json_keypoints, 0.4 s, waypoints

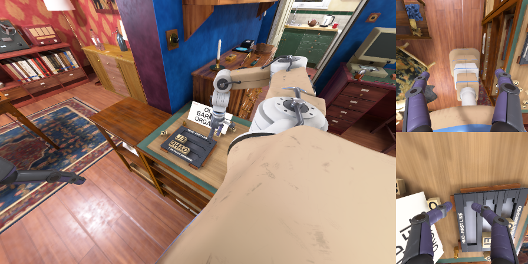R 238 -536 86, 1 0 -100, 13 99 0, 37, tips 0 -28 146, 0 27 147. L 345 30 339, 0 0 -100, 0 -100 0, 126, tips 0 75 146, 0 -74 147. Base. Head -58 45. Camera 60 -73 612, 37 -60 -71, -85 -53 0
{"right": {"points": [237.0, -535.7, 206.2, 234.2, -564.3, 86.2, 241.9, -507.3, 86.2], "thumb": [0.0, -27.6, 146.2], "index": [0.0, 26.5, 146.8]}, "left": {"points": [345.0, 29.7, 459.0, 344.7, -43.1, 338.9, 344.7, 103.0, 339.2], "thumb": [0.0, 74.6, 146.0], "index": [0.0, -74.1, 146.5]}, "base": [0.0, 0.0, 0.000], "head": [-1.013, 0.787]}

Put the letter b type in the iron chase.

{"right": {"points": [196.3, -656.3, 204.6, 190.4, -685.3, 84.8, 203.1, -628.6, 84.5], "thumb": [0.0, -28.0, 146.4], "index": [0.0, 26.9, 146.9]}, "left": {"points": [345.3, 29.8, 458.8, 345.0, -42.9, 338.7, 345.0, 103.2, 339.0]}, "base": [-0.2, 0.0, 0.000]}
